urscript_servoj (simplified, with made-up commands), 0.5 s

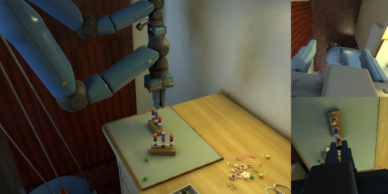R joints -9 13 99 0 -112 -84, 500 -151 135, 0 0 -100, 100 4 0, 11. L joints -1 38 70 0 -108 1, 645 204 197, 0 0 -100, 0 -100 0, 94. Torso joints 704. Base. Camera 141 -957 695, 30 80 -51, 93 -37 -3
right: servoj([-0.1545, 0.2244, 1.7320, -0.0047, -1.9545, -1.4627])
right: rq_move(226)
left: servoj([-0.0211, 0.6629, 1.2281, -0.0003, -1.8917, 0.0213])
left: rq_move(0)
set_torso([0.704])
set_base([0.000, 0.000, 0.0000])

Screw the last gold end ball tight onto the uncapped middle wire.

right: servoj([-0.1864, 0.2222, 1.7549, 0.0004, -1.9784, -1.4293])
right: rq_move(234)
